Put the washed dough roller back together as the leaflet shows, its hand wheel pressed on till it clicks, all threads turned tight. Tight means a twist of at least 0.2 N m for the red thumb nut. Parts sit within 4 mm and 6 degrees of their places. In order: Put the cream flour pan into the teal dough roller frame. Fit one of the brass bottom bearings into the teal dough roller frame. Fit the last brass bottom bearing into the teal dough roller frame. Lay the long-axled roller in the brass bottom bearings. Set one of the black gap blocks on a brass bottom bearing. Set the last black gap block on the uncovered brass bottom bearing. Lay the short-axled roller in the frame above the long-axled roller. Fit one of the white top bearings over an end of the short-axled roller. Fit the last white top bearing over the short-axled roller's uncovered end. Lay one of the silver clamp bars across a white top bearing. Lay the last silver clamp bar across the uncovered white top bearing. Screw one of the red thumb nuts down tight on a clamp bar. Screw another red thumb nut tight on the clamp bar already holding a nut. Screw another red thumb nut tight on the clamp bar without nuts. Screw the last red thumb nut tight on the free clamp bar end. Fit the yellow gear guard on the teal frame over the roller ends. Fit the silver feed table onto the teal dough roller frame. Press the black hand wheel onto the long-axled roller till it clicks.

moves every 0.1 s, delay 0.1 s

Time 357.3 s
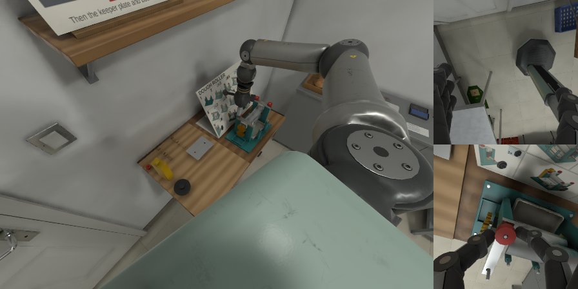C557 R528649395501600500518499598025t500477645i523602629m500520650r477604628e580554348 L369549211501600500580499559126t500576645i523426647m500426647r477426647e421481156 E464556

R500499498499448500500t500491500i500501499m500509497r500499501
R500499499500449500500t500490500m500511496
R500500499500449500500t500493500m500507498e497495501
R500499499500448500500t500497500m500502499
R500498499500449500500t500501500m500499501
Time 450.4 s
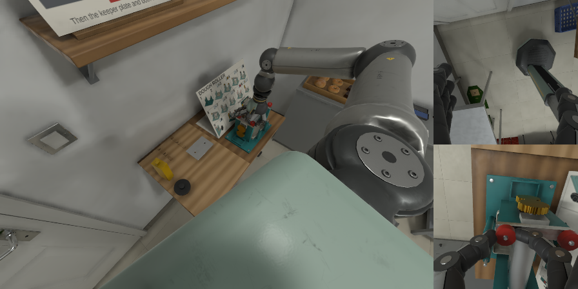C557 R545650383501600500413501549018t500481644i523603628m500517646r477604628e597552339 L369549211501600500580499559126t500576645i523426647m500426647r477426647e420481156 E464556

R501498500501514499500
R501498500501525499500
R501498500500518500500
hold
R501498500500502500500
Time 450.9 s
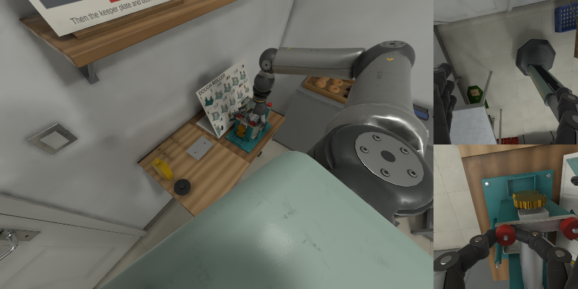C556 R545650383501600500426501567018t500481644i523603628m500517646r477604628e597552339 L369549211501600500580499559126t500576645i523426647m500426647r477426647e420481156 E464556

hold
hold
R501498500500514500500
R501498500500526500500e499497501 Le499501501
R501498500500520500500
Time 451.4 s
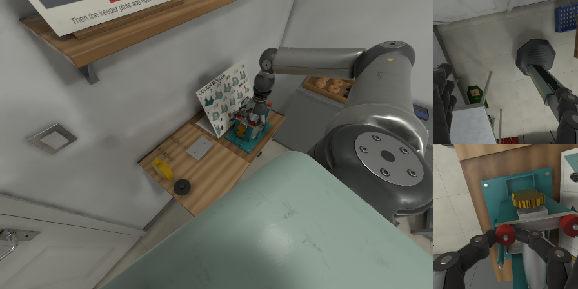C557 R545650383501600500433500574018t500481644i523603628m500517646r477604628e597552339 L369549211501600500580499559126t500576645i523426647m500426647r477426647e420481156 E464556

hold
hold
R501498500501512499500
R501497500501522499500
R501497500500516500500
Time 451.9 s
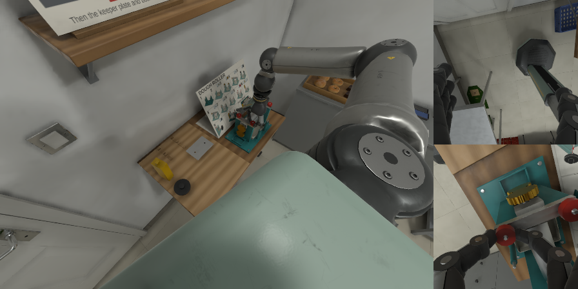C557 R545650383501600500452500588018t500481644i523603628m500517646r477604628e597551339 L369549211501600500581499559126t500576645i523426647m500426647r477426647e420481156 E464556

hold
R501498500500502500500
hold
hold
Rt500525488m500461477
